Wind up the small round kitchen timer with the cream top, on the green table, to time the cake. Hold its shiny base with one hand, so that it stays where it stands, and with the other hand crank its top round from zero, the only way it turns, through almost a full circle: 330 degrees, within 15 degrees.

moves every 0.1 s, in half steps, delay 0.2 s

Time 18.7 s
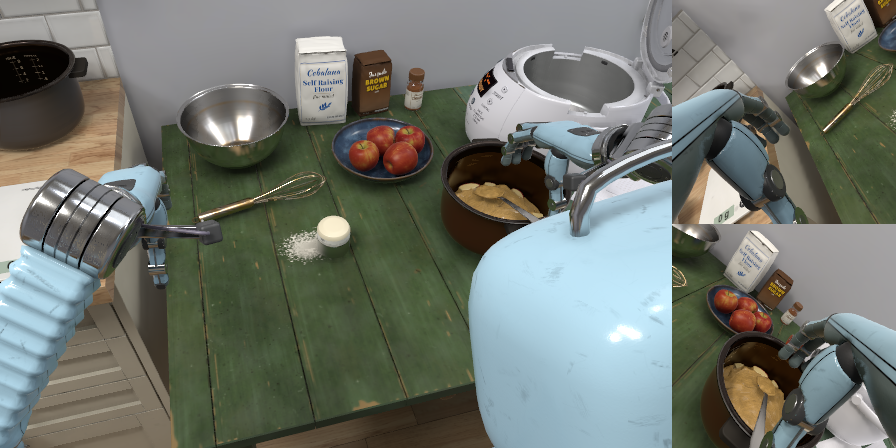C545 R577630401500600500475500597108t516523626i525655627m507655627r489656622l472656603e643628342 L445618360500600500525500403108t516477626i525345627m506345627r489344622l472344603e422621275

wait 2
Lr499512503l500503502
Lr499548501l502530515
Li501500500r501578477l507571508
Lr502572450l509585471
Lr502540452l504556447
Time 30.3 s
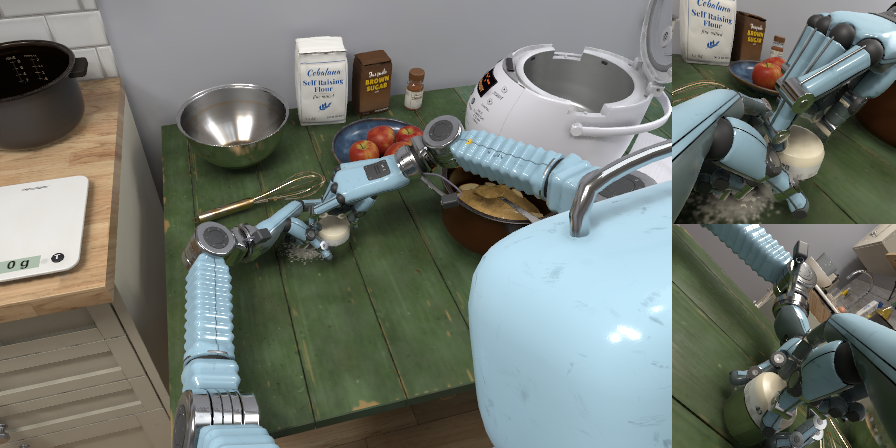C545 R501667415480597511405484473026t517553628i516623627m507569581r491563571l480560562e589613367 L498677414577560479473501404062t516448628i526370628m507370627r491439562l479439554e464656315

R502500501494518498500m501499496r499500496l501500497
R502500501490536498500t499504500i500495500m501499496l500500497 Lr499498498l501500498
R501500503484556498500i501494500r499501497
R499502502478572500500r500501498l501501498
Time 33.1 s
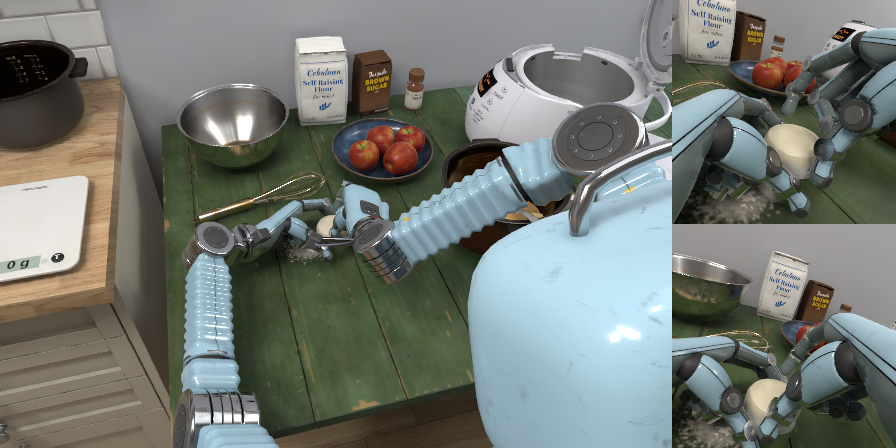C545 R500666414464592515501485599035t517549628i516631628m507569582r491562571l480561562e576589365 L498677414577560479473501404062t517448629i525370628m506370627r490436557l479438551e464656315

R497496503513406477500e561494498
R497496501519404479500
R500498500522404483500
R502500501525406486500
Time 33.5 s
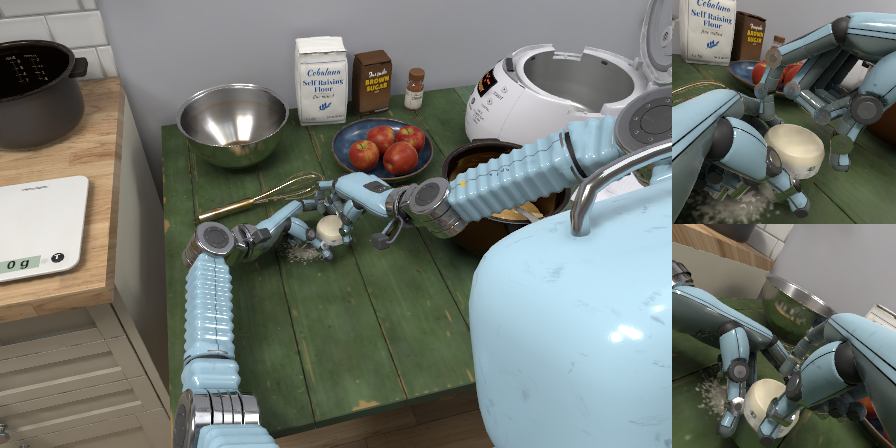C545 R500665414478598501433484573034t517549628i516630628m507569582r491563572l479561562e592583365 L498677414577560479473501404062t517448629i525370628m506370627r490436557l479438551e464656315

R506500502527408491500
R506502502525410497500
R506510502521426502500t499502500i500497500m500500498r500500498l501500499
R504514500514448503500t499504500i500496500m501500500r500501500l500500501
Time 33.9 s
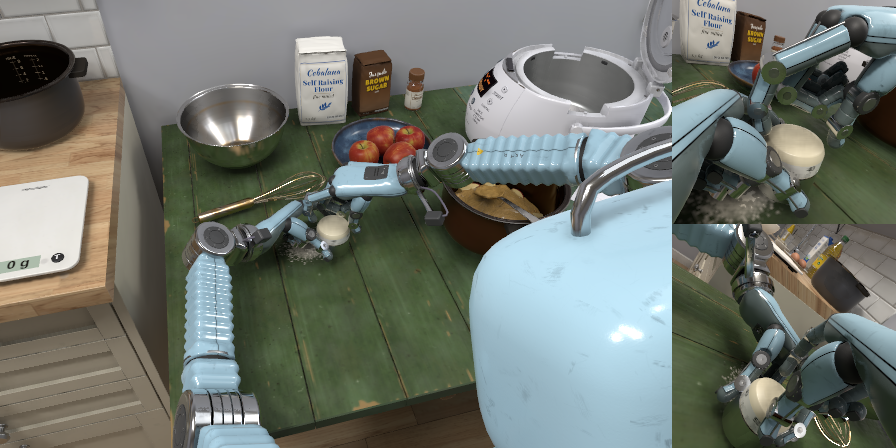C545 R501665415485599508401485507034t517549628i516630628m507569582r491563572l480561562e598598367 L498677414577560479473501404062t517448629i525370628m506370627r490436557l479438551e464656315

R503508499507472503500t499505500i501500500
Rt500502500i501498500m500500498r500500498l501500499
R498502499t499503500i500495500m499500500r499500500l501500500
Rt499504500i499495500m500500501
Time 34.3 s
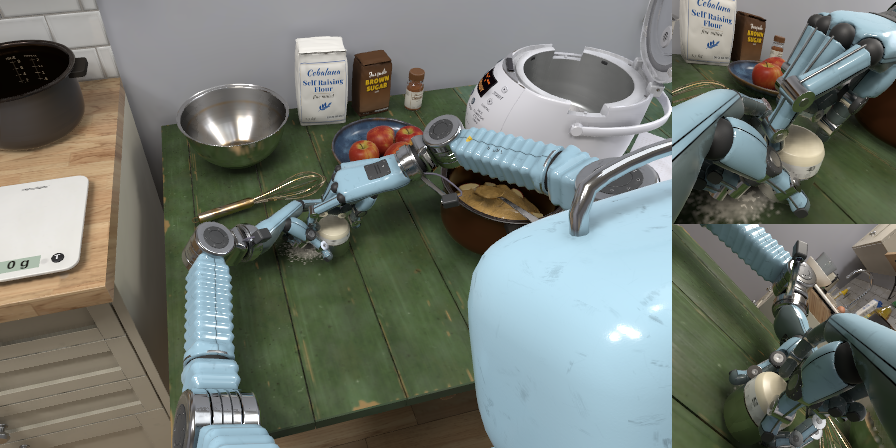C545 R501667415480597511405484472030t517552628i517628628m507569582r491563572l479561563e588610368 L498677414577560479473501404062t517448629i525370628m506370627r490436557l479438551e464656315

R500500500i499500500m500500501r500500501
Rt500499500i500499500
Rt500500499i501496500m500499499r500500499l501500499
R500500500501504498500t500501500i501494500m501499496r500500496l501500497
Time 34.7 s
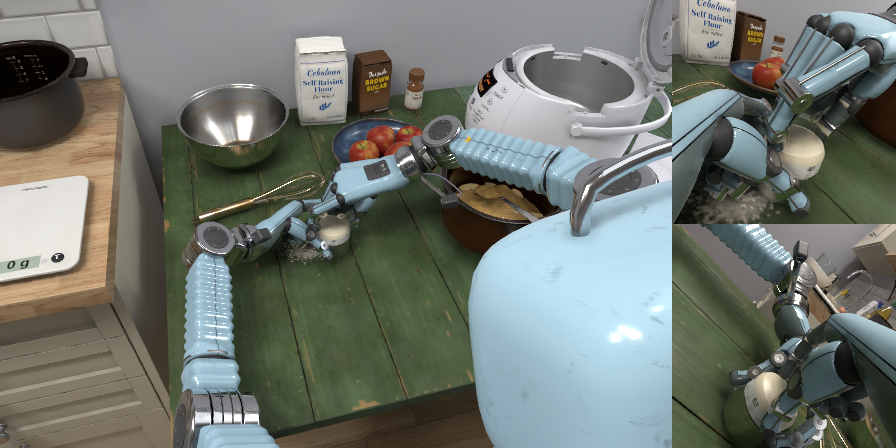C545 R501667415480597511405484473027t516554628i516625628m507569582r491563572l479561563e588610368 L498677414577560479473501404062t517448629i525370628m506370627r490436557l479438551e464656315

R500500500494518498500l501500496
R500500500490534498500t500503500i500495500m500499496r500500496
R500500500483556500500t499503500m500499496r500500496l500500497 Lt499491499
R499500502478574500500m500499496l500500497
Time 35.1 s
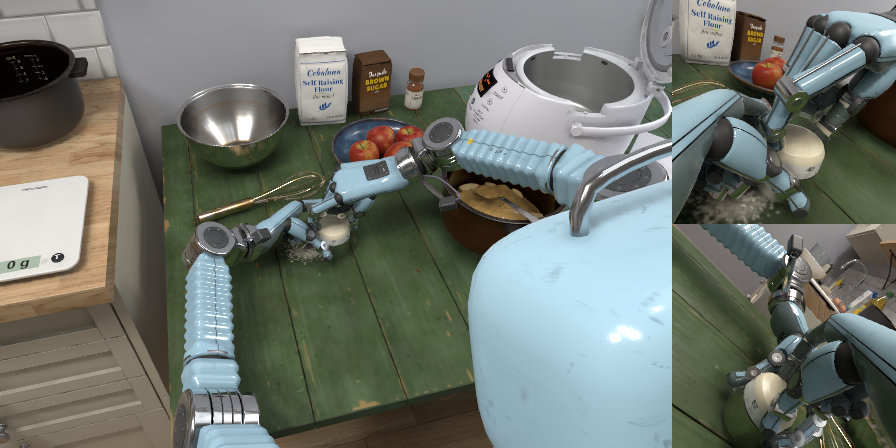C545 R501667415482598510403484482025t517554628i517623627m507569580r491563568l480561559e590609368 L498677414577560479473501404062t517448629i525370628m506370627r490436557l479438551e464656315

R500500500477580504500t499503500i500496500m501499496r499501497
R501502498477580508500r499501498
R503502499480580514500i500496500m501499496r499501498l501500499
R503502499482582514500e454442493
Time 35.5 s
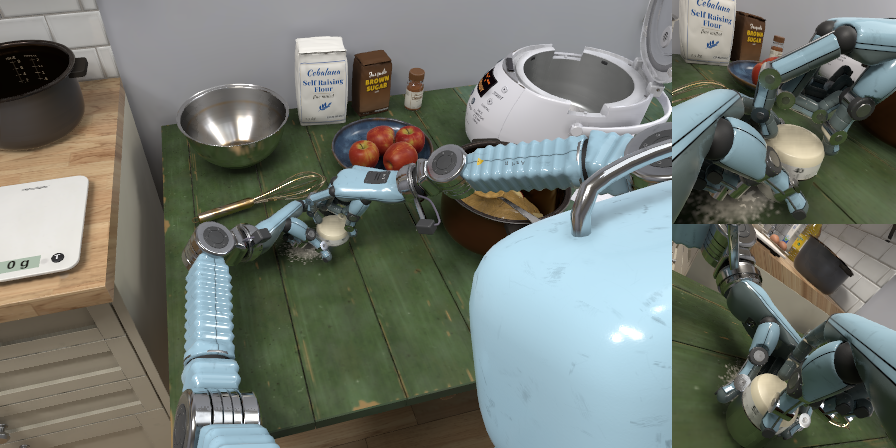C545 R500667415484599503409484538023t517555628i516621627m507569579r491563564l479561556e599596367 L498677414577560479473501404063t515449628i525370628m506370627r490436557l479438551e464656315

R505502498483582515500t499503500
R504504495485582518500i500496500
R503506493488580519500e434502500
R503508493492580520500e423518500
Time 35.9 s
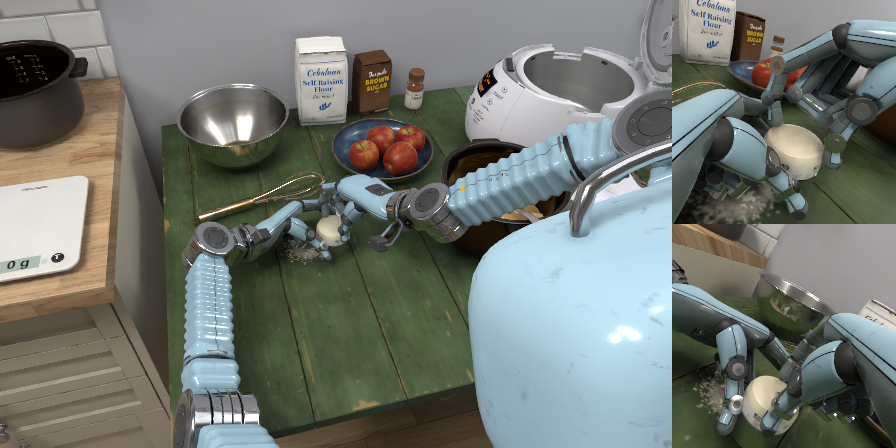C545 R501666415470595504458484589022t517556628i516620627m507569579r490563563l479561555e589584365 L498677414577560479473501404063t515449628i525370628m506370627r490436557l479438551e464656315

R499508491496582522500e419534499
R500510489498578521500m500499496e414542494
R498510489501564515500e424542492 Lt502490500
R497510490502546511500m500499497e449542493
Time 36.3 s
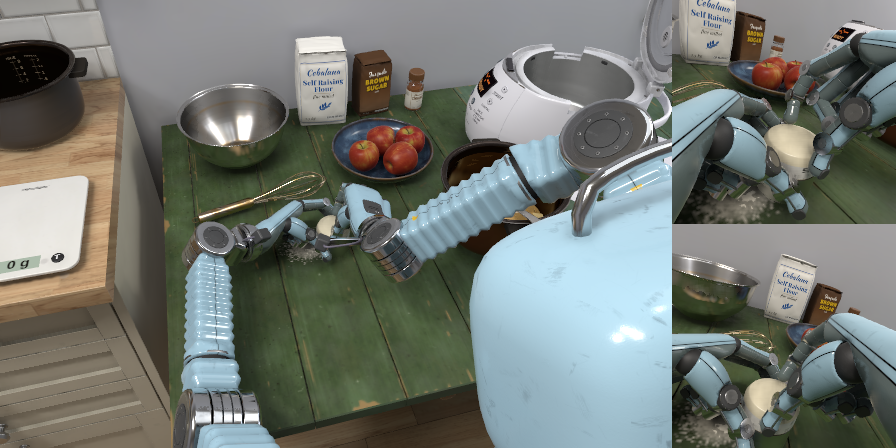C545 R501666414462590519512484598022t517556628i516620627m507569579r490563563l479561555e577588365 L498677414577560479473501404063t515449628i525370628m506370627r490436557l479438551e464656315

R498508495500524506500t499501500i500499501m501499498r500500502l501500502e475530497
R499508497499508502500t500498500i500503501m501500501r500500505l501499504
Rt500496500i500505500m501500502r500500506l501499505
Ri500505500m500500502r500500506l501499504
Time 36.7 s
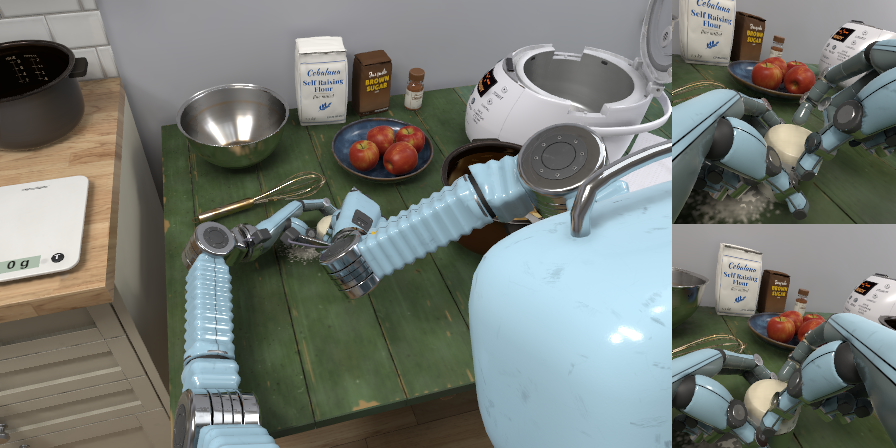C545 R501666414462587531540485590022t517556628i517620627m507569579r491563565l479561557e566595364 L498677414577560479473501404063t516449628i525370628m506370627r490436557l479438551e464656315

Rt499497500i500504500r500500503l501500502
R500500500498498499500t499495500i500507500m500500501l501501502
R501492503498480495500
R502486505496458488500
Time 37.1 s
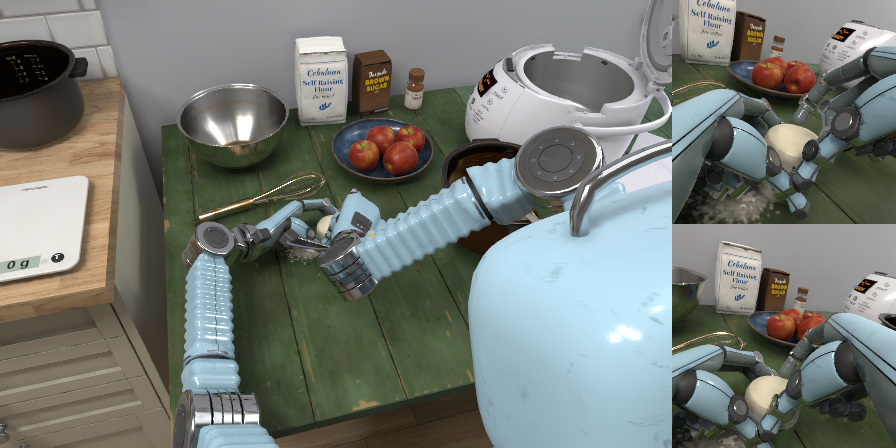C545 R501667413462587531540485590029t517552628i517627628m507569581r491562571l479560562e566596364 L498677414577560479473501404063t516449628i525370628m506370627r490436557l479438551e464656315

R503488508496434481500i500499500e576454508
R499492508499416476500e587450504
R498496506504408474500e586460499
R499496504508404475500
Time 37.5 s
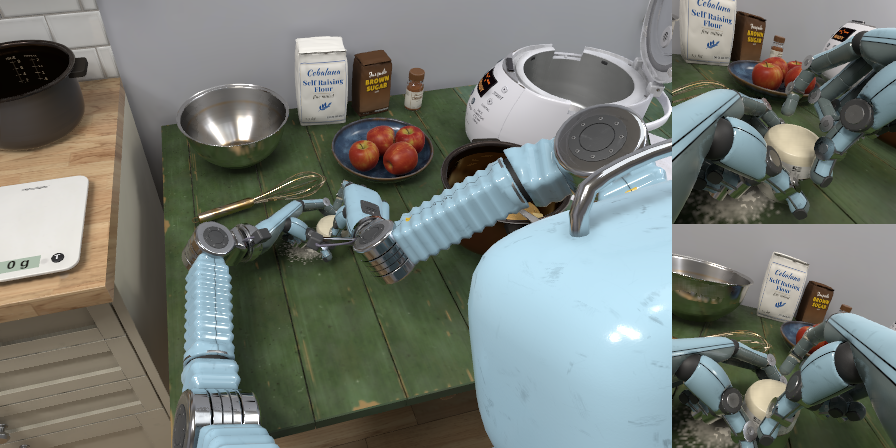C545 R501666414465593512492484598034t517549628i516630628m507569582r491563571l479561563e581587366 L498677414577560479473501404063t516449628i525370628m506370627r490436557l479438551e464656315

R499494504513404477500
R499496502517406479500
R498498499522406483500
R500498500524406488500
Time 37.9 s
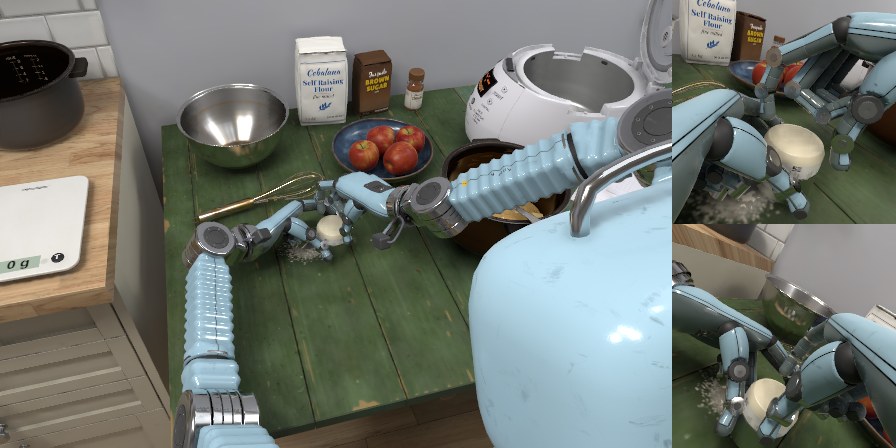C545 R500665415478598501433484573034t517549628i516630628m507569582r491563571l479561563e593584365 L498677414577560479473501404063t516449628i525370628m506370627r490436557l479438551e464656315

R506502502527406491500
R506504500526410495500
R506508500522426500500t499501500i500497500m500500498r500500499l501500499
R502512501514448503500t500502500i500498500m501500500r500501500l501500500
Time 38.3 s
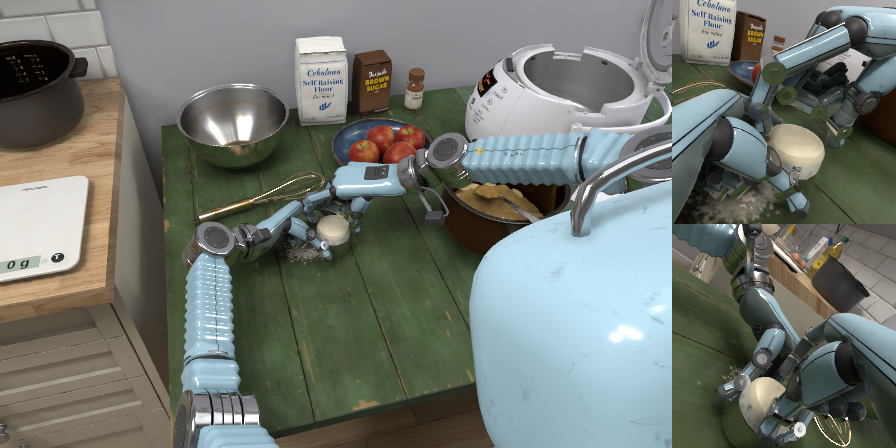C545 R501665415485599508401485507034t517549628i516630628m507569582r491563571l479561563e598597367 L498677414577560479473501404063t516449628i525370628m506370627r490436557l479438551e464656315

R500510500507472503500t499501500i500498500m500500499r500500499l501500499
Rm500500501r500500501l500500501
Rt499501500i500497500m500500499r499500499l500500499
Rt500499500i499500500m501500500r499500500l500500501
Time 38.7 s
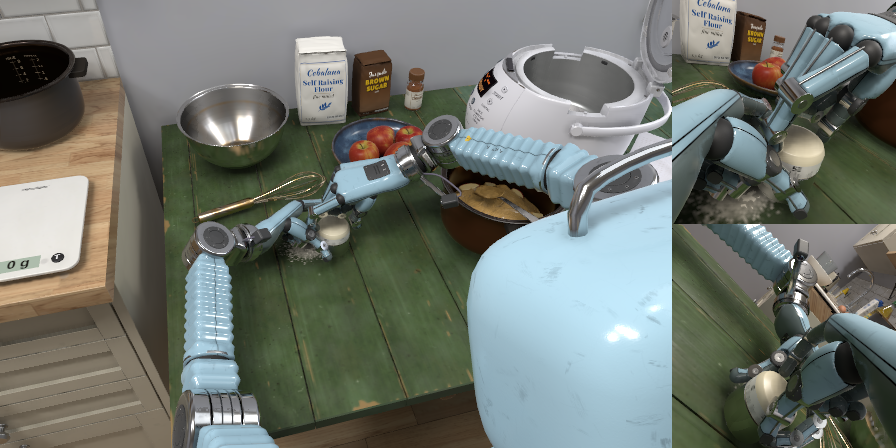C545 R501667415481597512405485473032t517550628i516628627m507569581r491563571l480561562e588609368 L498677414577560479473501404063t516449628i525370628m506370627r490436557l479438551e464656315

Rt500501500i500498500m500500498r500500499l501500499
R501498498i500498500m500499496r500500497l501500497
Rr500500496
Rt499501500i500498500m500499496r500500496l501500497
Rt499501500i500498500m500499496r500500497l501500497
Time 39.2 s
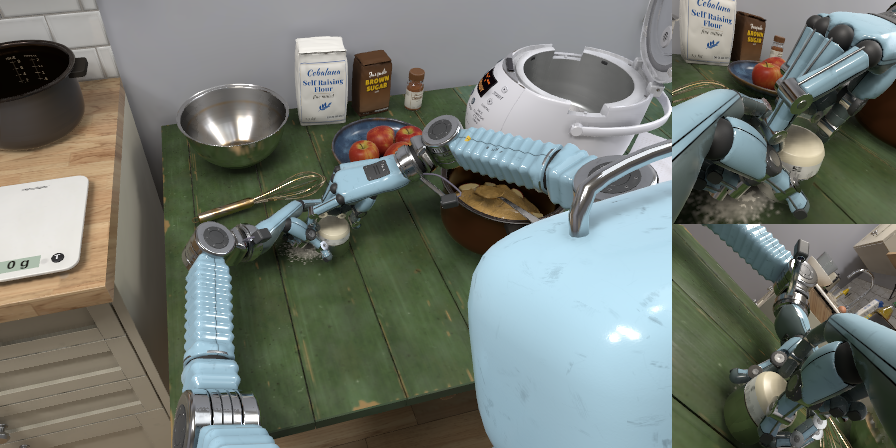C545 R501667415481598511405485473030t517551628i516626627m507569581r491563570l479561561e588609368 L498677414577560479473501404063t516449628i525370628m506370627r490436557l479438551e464656315

Rr500501497
Rt499501500i500498500m501499496
Rm501499496
Rt499501500r499501499
Ri500498500
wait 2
Rt499501499
hold
Rt499502500i500497500m500499496
Rt499502500
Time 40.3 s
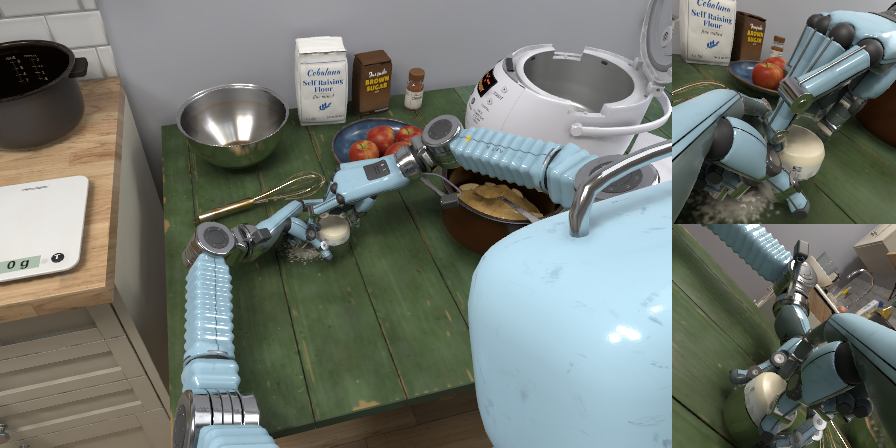C545 R501667415481598511405485473028t517552628i516624627m507568578r491563565l479561557e588609368 L498677414577560479473501404063t516449628i525370628m506370627r490436557l479438551e464656315

Rt499502500i501497500
Ri501497500m501499496
Rt499502500i501495500m501500497
Rt499503500
R500502500498502499500i500495500
R500502500494518500500t499503500
R500500500490536498500i500495500m500499497
R500500500484556498500
